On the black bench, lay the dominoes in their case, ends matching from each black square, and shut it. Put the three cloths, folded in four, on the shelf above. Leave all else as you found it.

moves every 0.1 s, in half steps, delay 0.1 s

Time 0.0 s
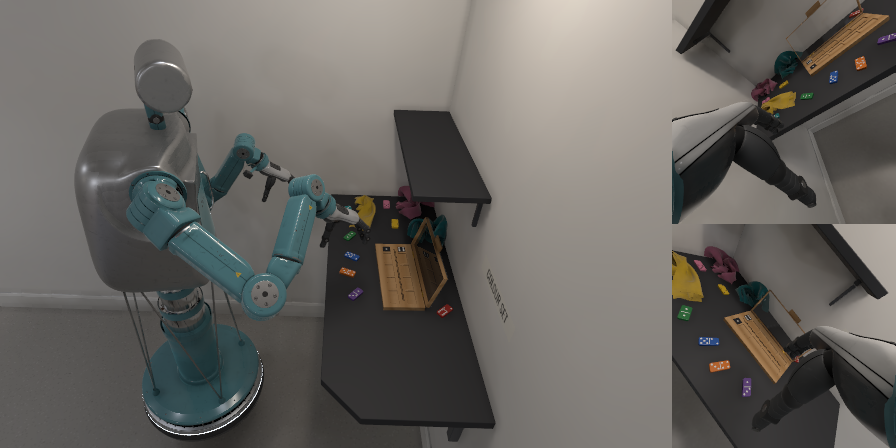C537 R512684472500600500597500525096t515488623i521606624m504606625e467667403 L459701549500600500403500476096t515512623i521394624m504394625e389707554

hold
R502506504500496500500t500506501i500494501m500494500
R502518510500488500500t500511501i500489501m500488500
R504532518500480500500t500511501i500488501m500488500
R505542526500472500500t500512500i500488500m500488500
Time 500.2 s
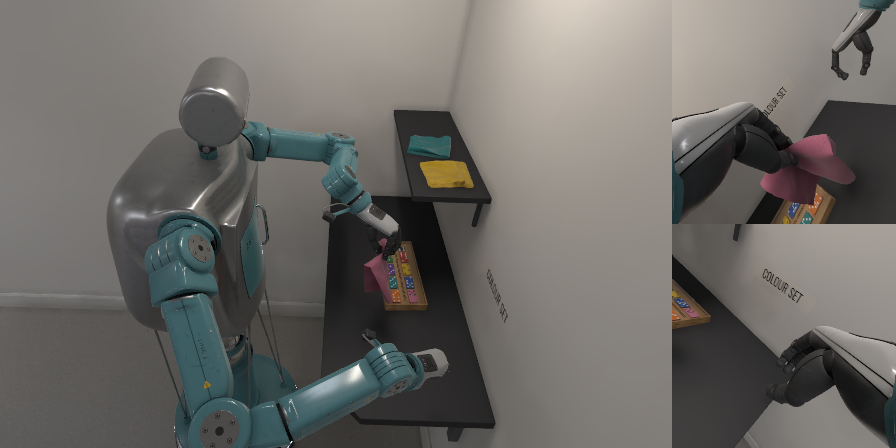C537 R553698378504596528595487529029t515525624i521569625m505569625e462662329 L537672448517598492410519539000t515465625i521451625m503452625e507645534

L500458564498494496500
L500460568499494498500e479474556
L500460568501492497500e477472556
L501460570501492497500e472474559
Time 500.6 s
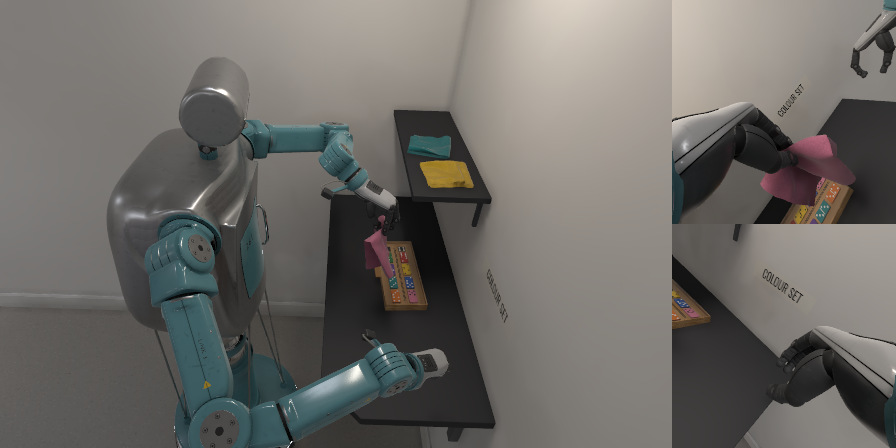C537 R553698378504596528595487529029t515525624i521569625m505569625e462662329 L537663461521597491409522535000t515465625i521451625m503452625e503641546

L500460574499492498500
L499458577499492498500
L499458577499492498500
L500458574500492496500
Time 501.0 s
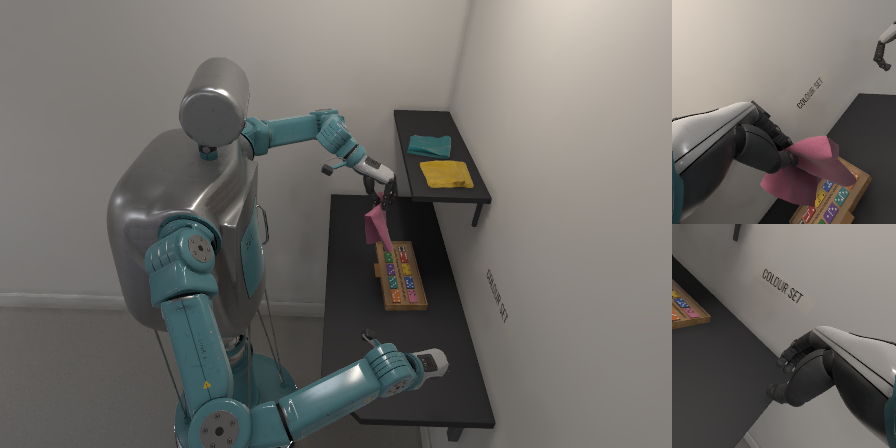C537 R553698378504596528595487529029t515525624i521569625m505569625e462662329 L537654477523597492408524530000t515465625i521451625m503452625e495636558

L500458574500492496500
L501460576499492498500
L502464578499492498500
L501468581499492498500
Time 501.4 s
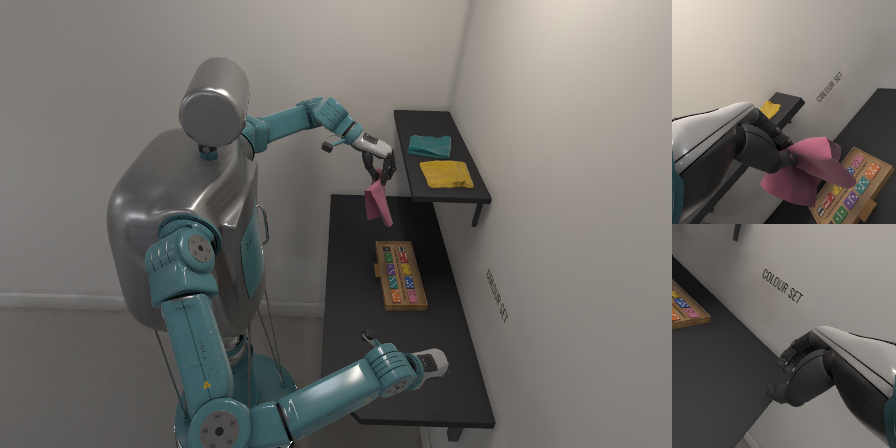C537 R553698378504596528595487529029t515525624i521569625m505569625e462662329 L537645494526596493407527524000t515465625i521451625m503452625e485632569

L501474581500492500500
L502478582501492502500
L502480582501492502500
L501482581501492502500
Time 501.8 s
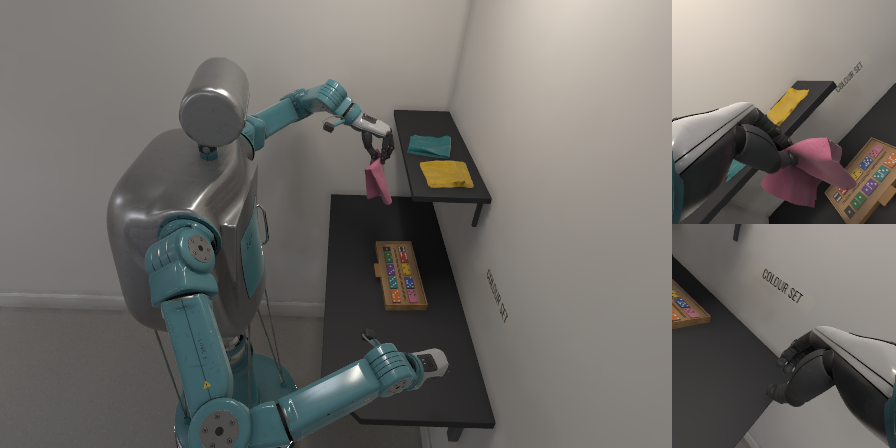C537 R553698378504596528595487529029t515525624i521569625m505569625e462662329 L538639511527596494406527519000t515465625i521451625m503452625e472630578

L500484579501492502500
L501484576501492502500
L501484576501492502500
L502484574501492502500
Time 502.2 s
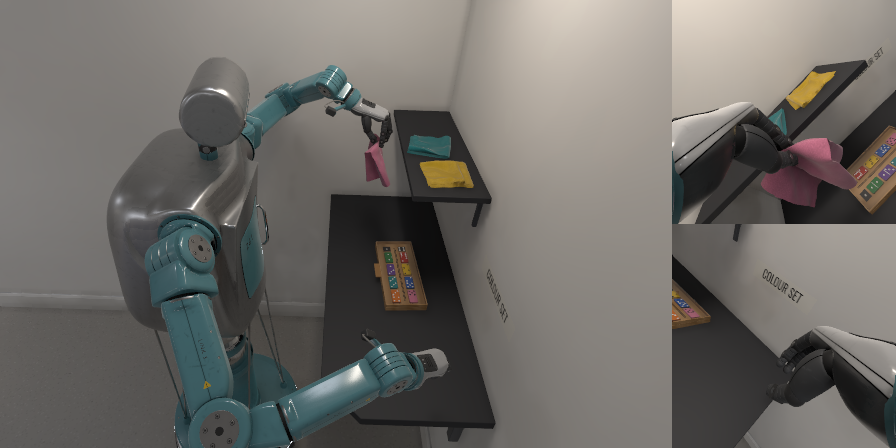C537 R553698378504596528595487529029t515525624i521569625m505569625e462662329 L538635528526597496404526513000t515465625i521451625m503452625e460628583

L501484572501494502500
L501486570501494502500
L500490568500494500500
L502492563500494500500
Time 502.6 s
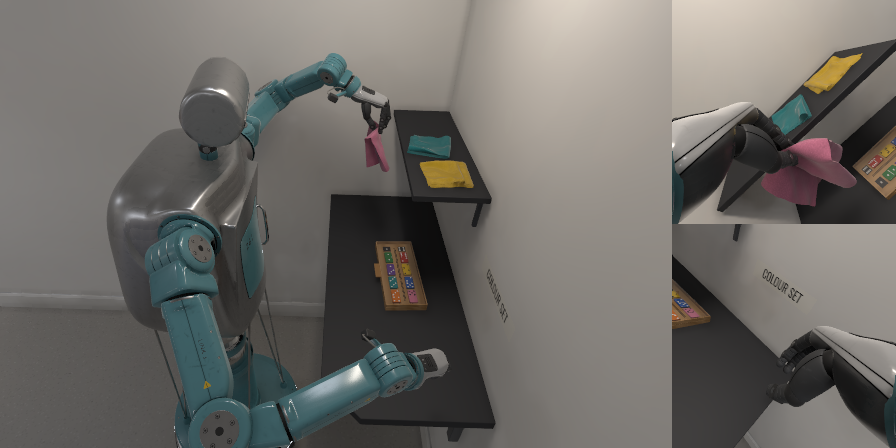C537 R553698378504596528595487529029t515525624i521569625m505569625e462662329 L538632544524597497403524509000t515465625i521451625m503452625e451627586

L501494556501494502500
L500496555
L500498555501496502500
L501500550501496502500
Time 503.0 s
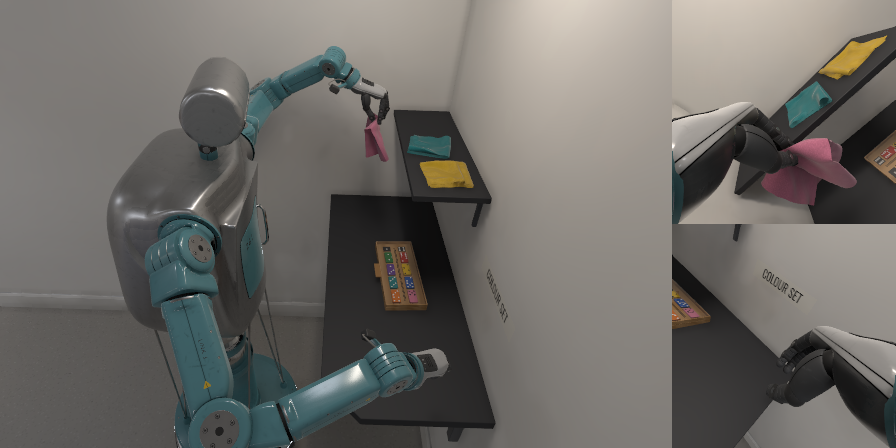C537 R553698378504596528595487529029t515525624i521569625m505569625e462662329 L538631557524597498403524505000t515465625i521451625m503452625e446626586

L501500541
L500500535501498502500
L499500531501496502500
L500500529
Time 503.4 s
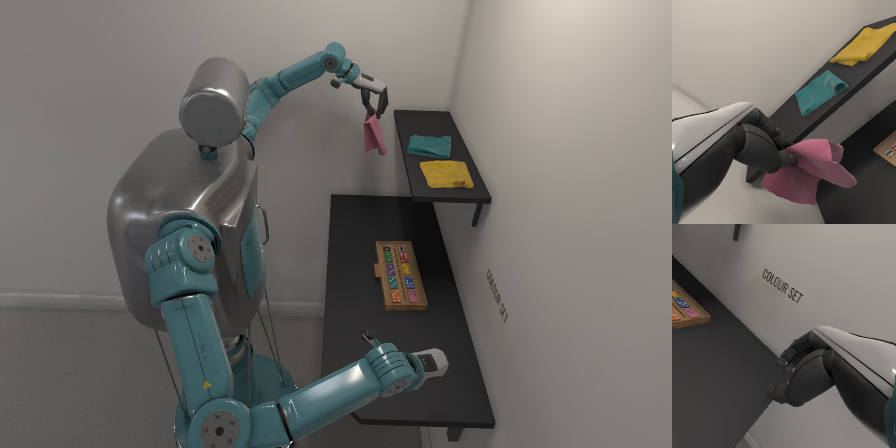C537 R553698378504596528595487529029t515525624i521569625m505569625e462662329 L538631566522597499403522504000t515465625i521451625m503452625e444625587

L500500524
L500500520499498503500
L501500517
L501500513
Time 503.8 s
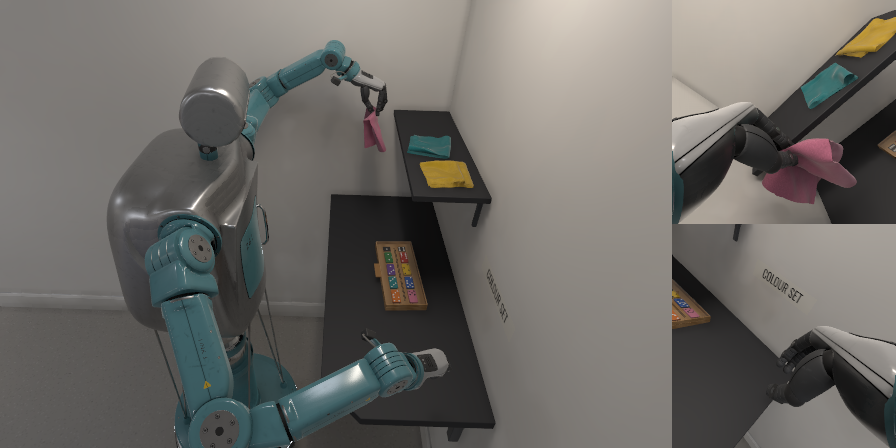C537 R553698378504596528595487529029t515525624i521569625m505569625e462662329 L538631572521598499402521502000t515465625i521451625m503452625e443625587

L501500508
L500500504
hold
hold
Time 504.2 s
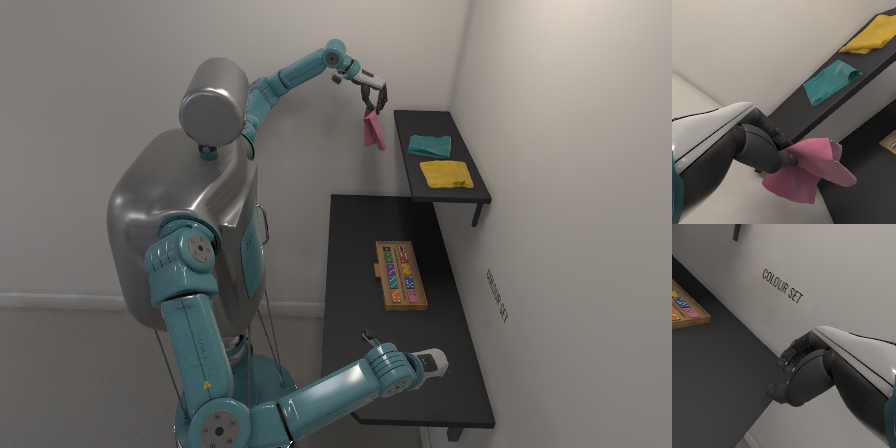C537 R553698378504596528595487529029t515525624i521569625m505569625e462662329 L538631574521598499402521502000t515465625i521451625m503452625e443625587

hold
hold
hold
B502500500
B511500500
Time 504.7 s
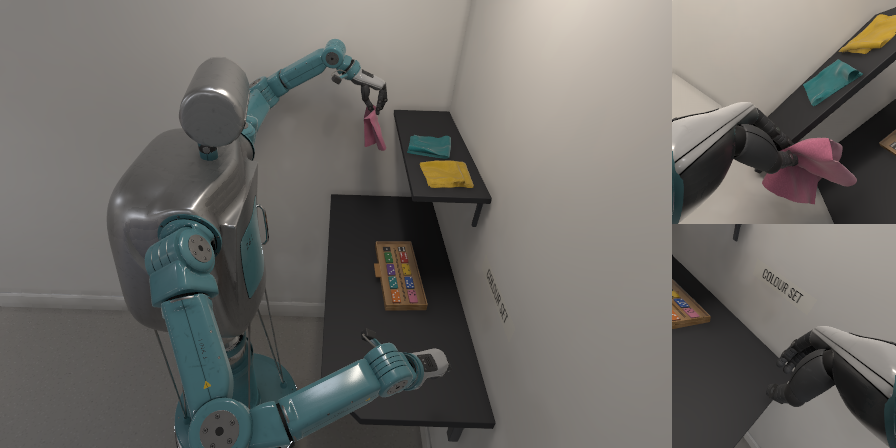C537 R553698378504596528595487529029t515525624i521569625m505569625e462662329 L538631574521598499402521502000t515465625i521451625m503452625e443625587

B524500500
B533500500
B531500499
B518500499
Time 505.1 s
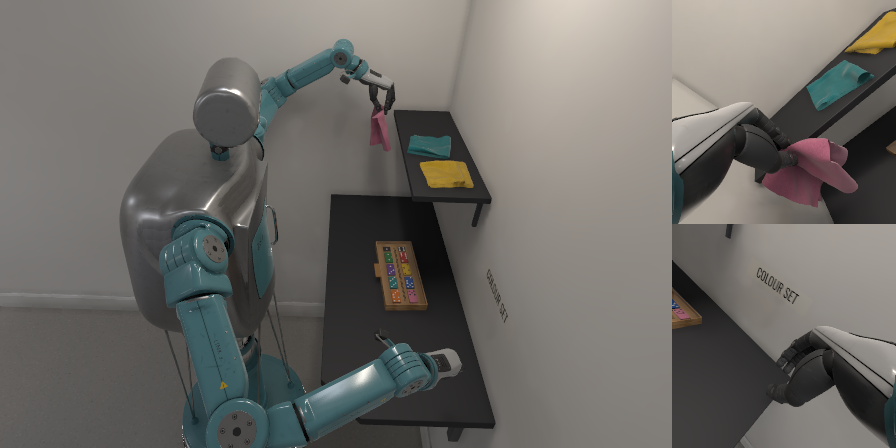C537 R562698378505596528595487529029t515525624i521569625m505569625e471662329 L547631574521598499402521502000t515465625i521451625m503452625e452625587

hold
hold
hold
hold
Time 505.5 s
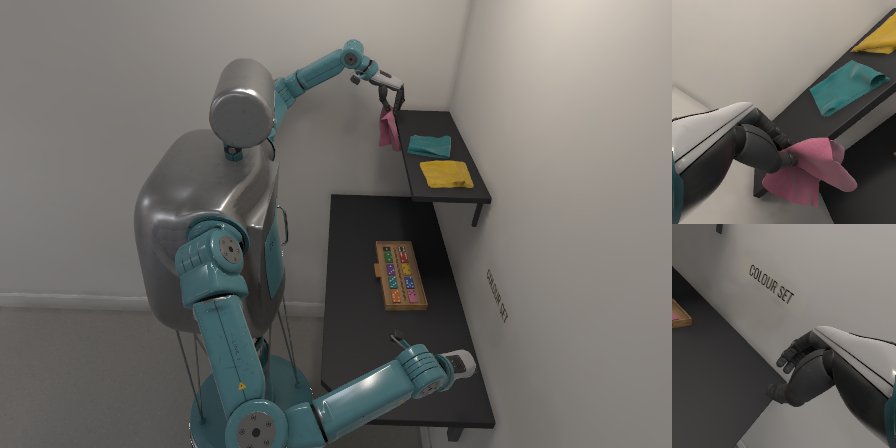C537 R566697377505596528595487529029t515525624i521569625m505569625e475662329 L551630573521598499402521502000t515465625i521451625m503452625e457625586

hold
hold
hold
hold
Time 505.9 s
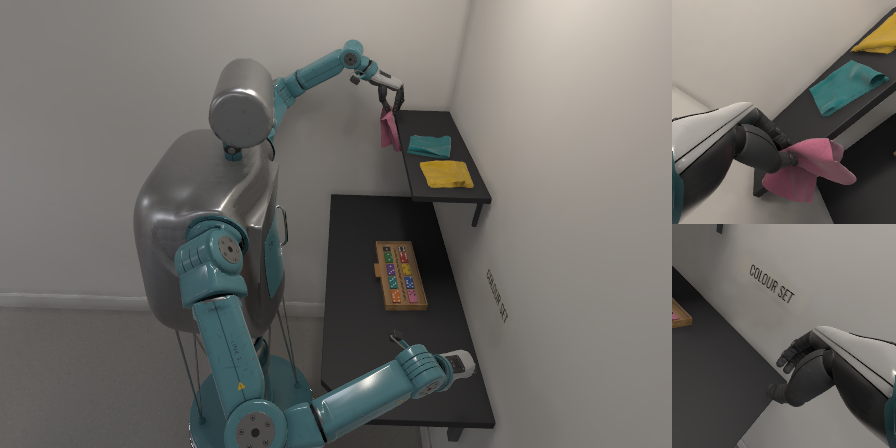C537 R566698377504596528595487529029t515525624i521569625m505569625e475662329 L551631573521598499402521502000t515465625i521451625m503452625e457625586

hold
hold
hold
hold
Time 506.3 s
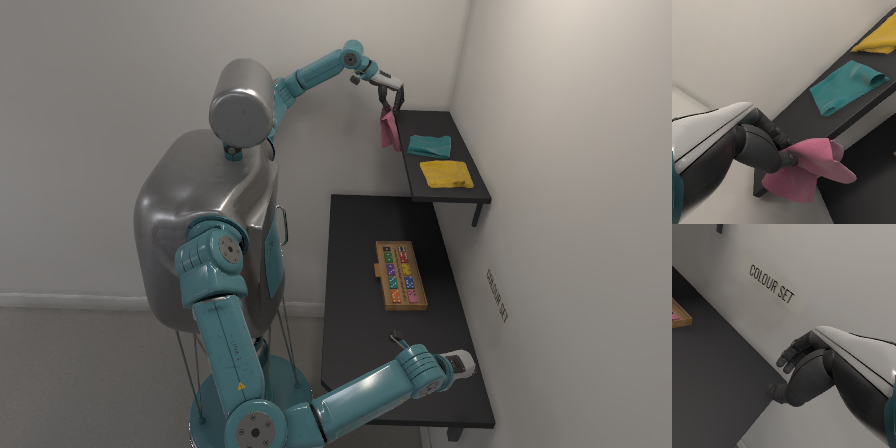C537 R566698377504596528595487529029t515525624i521569625m505569625e475662329 L552631573521598499402521502000t515465625i521451625m503452625e457625586

hold
hold
hold
hold
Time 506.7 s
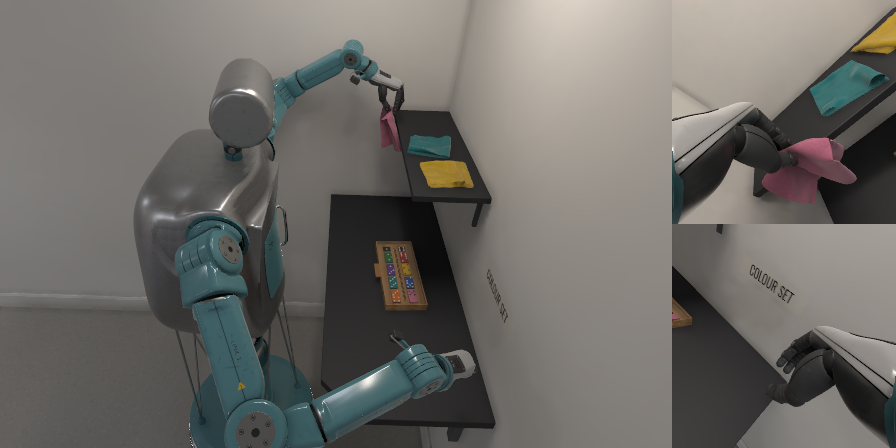C537 R566698377504596528595487529029t515525624i521569625m505569625e475662329 L552631573521598499402521502000t515465625i521451625m503452625e457625586

hold
hold
hold
L502500499
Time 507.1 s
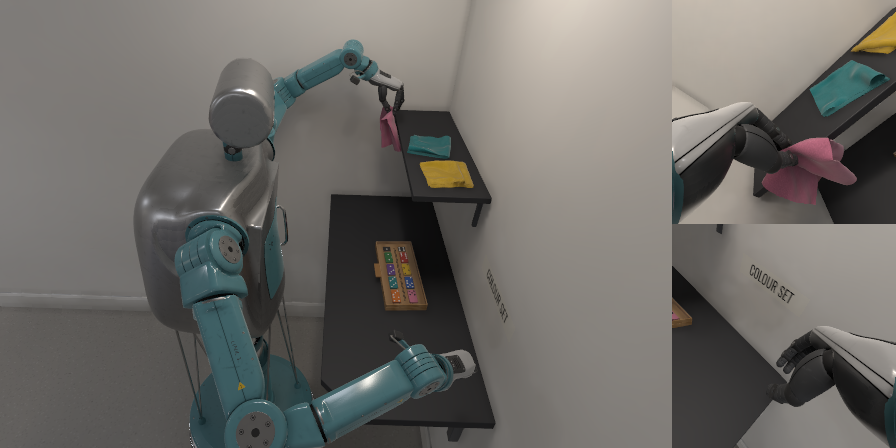C537 R566698377504596528595487529029t515525624i521569625m505569625e475662329 L552631573521598499402521502000t515465625i521451625m503452625e457625586

L504502500501500502500
L506502499500500504500
L509502500501500506500
L509504500501500506500
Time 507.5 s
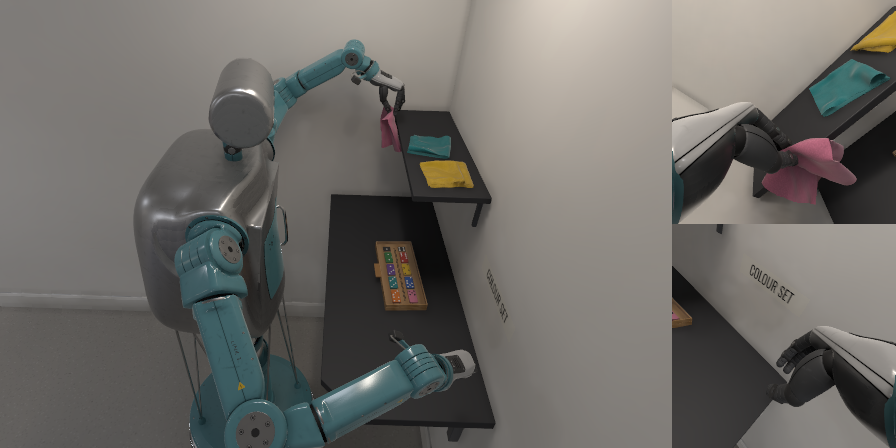C537 R566698377504596528595487529029t515525624i521569625m505569625e475662329 L552631573519598499402519502000t515465625i521451625m503452625e459626586

L511504500501500508500
L511504500501500508500
L513504501500500509500
L515504500500500511500
